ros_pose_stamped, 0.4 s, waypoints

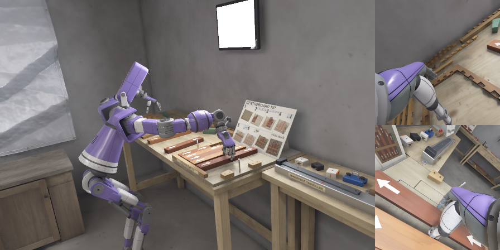R 457 -630 54, -2 22 -98, -2 -98 -22, 35, tips 15 12 124, 16 81 126, 6 43 74, -10 40 65. L 438 342 152, 0 0 -100, -100 0 0, 96, tips 15 12 123, 21 -106 124, 4 -106 125, -13 -107 122. Base. Camera -442 -1888 703, 45 85 -28, 87 -49 -10
right_pose: {position: {x: 0.4567, y: -0.6300, z: 0.0539}, orientation: {x: -0.994, y: 0.009, z: 0.009, w: 0.111}}
right_gripper: {position: 0.0353}
right_thumb: {thumb_x: 0.0146, thumb_y: 0.0120, thumb_z: 0.1245}
right_index: {index_x: 0.0155, index_y: 0.0813, index_z: 0.1255}
right_middle: {middle_x: 0.0063, middle_y: 0.0433, middle_z: 0.0738}
right_ring: {ring_x: -0.0099, ring_y: 0.0405, ring_z: 0.0655}
left_pose: {position: {x: 0.4381, y: 0.3424, z: 0.1516}, orientation: {x: 0.707, y: -0.707, z: 0.000, w: 0.001}}
left_gripper: {position: 0.0960}
left_thumb: {thumb_x: 0.0151, thumb_y: 0.0120, thumb_z: 0.1231}
left_index: {index_x: 0.0211, index_y: -0.1057, index_z: 0.1242}
left_middle: {middle_x: 0.0040, middle_y: -0.1062, middle_z: 0.1253}
left_ring: {ring_x: -0.0125, ring_y: -0.1069, ring_z: 0.1216}
base: {forward: 0.0000, left: 0.0000, turn_left: 0.000}

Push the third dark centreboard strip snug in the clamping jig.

right_pose: {position: {x: 0.4569, y: -0.6094, z: 0.0539}, orientation: {x: -0.993, y: 0.009, z: 0.009, w: 0.116}}
right_gripper: {position: 0.0362}
right_thumb: {thumb_x: 0.0144, thumb_y: 0.0121, thumb_z: 0.1245}
right_index: {index_x: 0.0145, index_y: 0.0815, index_z: 0.1255}
right_middle: {middle_x: 0.0063, middle_y: 0.0433, middle_z: 0.0746}
right_ring: {ring_x: -0.0099, ring_y: 0.0408, ring_z: 0.0652}
left_pose: {position: {x: 0.4389, y: 0.3425, z: 0.1514}, orientation: {x: 0.707, y: -0.707, z: 0.000, w: 0.001}}
base: {forward: 0.0000, left: -0.0001, turn_left: 0.000}
